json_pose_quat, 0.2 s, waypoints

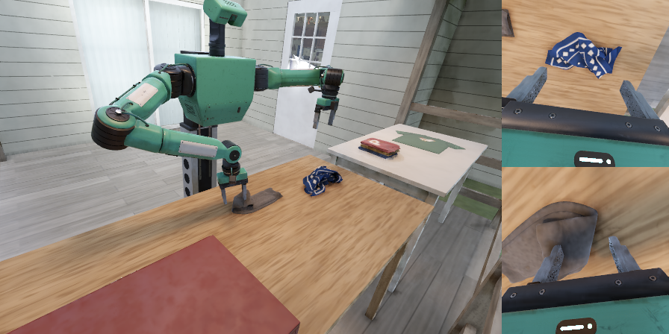R 435 -163 838, 5 13 -99, -39 -91 -14, 69. L 475 310 1091, -1 -1 -100, 0 100 -1, 110. Base. Camera 1084 -690 1391, -66 61 -44, 65 75 7
{"right": {"position": [0.435, -0.163, 0.838], "rotation": [0.069, -0.977, 0.202, -0.013], "gripper": 0.069}, "left": {"position": [0.475, 0.310, 1.091], "rotation": [0.003, -0.001, -1.000, 0.003], "gripper": 0.110}, "base": [0.000, 0.000, 0.000]}

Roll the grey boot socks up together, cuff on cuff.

{"right": {"position": [0.435, -0.161, 0.817]}}
